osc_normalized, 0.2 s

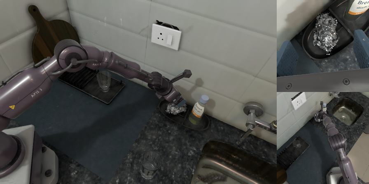R 628 137 150, 65 14 -74, 21 -98 0, 92. Camera 299 -318 749, 22 63 -75, 96 -27 6

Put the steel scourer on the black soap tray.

done
